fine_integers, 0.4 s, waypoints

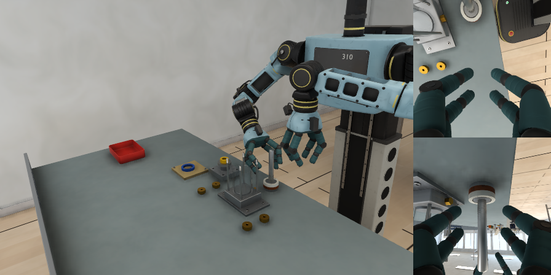R 400 -28 71, 20 76 -62, -96 26 0, 56, tips 18 -36 131, 19 36 131, -19 36 131, -19 -36 131. L 414 121 157, 0 0 -100, -96 27 0, 23, tips 18 20 131, 19 -19 131, -19 -19 131, -19 19 131. Base. Camera 1025 622 530, -49 -79 -37, -83 55 -6
40017,-2760,7102,-14133,18542,6949,5553,1847,-3588,13085,1857,3585,13107,-1857,3607,13120,-1857,-3608,13108,41413,12087,15690,-18983,25001,19,2298,1839,1968,13106,1857,-1949,13136,-1857,-1909,13126,-1857,1924,13108,0,0,0

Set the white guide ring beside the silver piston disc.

40868,328,4193,-14094,18535,6866,5578,1846,-3609,13087,1857,3619,13110,-1857,3575,13166,-1857,-3655,13083,41394,12075,15695,-18982,25000,12,2342,1841,1946,13088,1857,-1994,13144,-1857,-1895,13109,-1857,1945,13103,-9,-15,1
